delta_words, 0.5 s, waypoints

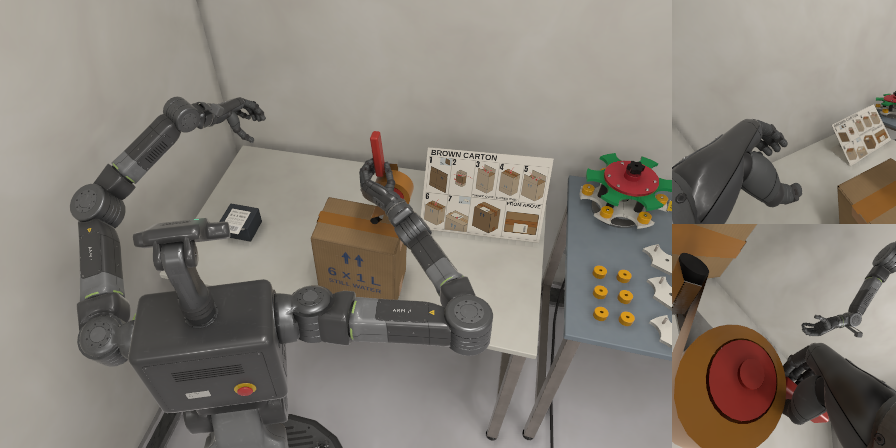R 46 963 1105, 16 -25 96, -98 4 17, 16, tips 6 28 124, 23 58 124, 5 60 125, -12 62 122, -27 65 109. L -289 887 1215, 52 85 9, -36 31 -88, 58, tips 15 -11 125, 21 -83 125, 4 -83 125, -12 -84 121, -26 -82 111. Base. Camera 2228, -5 73 68, 100 7 0

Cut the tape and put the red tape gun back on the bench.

R right 112 down 14 near 40 tipaway 3 tipleft 7 close 15t499529489i498484493m500490496r501497499l500499500 L near 1 close 1t501500499i500501500m500500500r500500500l499496498 B500500500
